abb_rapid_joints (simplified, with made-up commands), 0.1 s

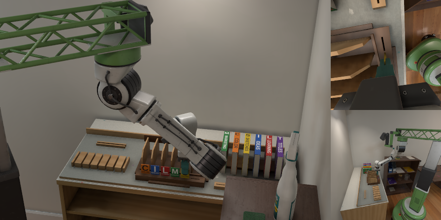R joints 45 53 -123 120 42 -86 125, 650 145 74, 0 0 -100, -59 -81 0, 2. Torso joints 589. Base. Camera -151 -1291 1260, 39 79 -48, 89 -45 0
MoveAbsJ [44.7,53.2,-123.2,120.3,42.4,-85.7,124.9], v10, fine, tool0;
g_MoveTo 1.8;
Set_torso [589.4];
Set_base [0.0,0.0,0.0];

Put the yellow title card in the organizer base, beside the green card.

MoveAbsJ [44.7,53.3,-123.3,120.1,42.4,-85.5,124.6], v10, fine, tool0;
g_MoveTo 16.8;
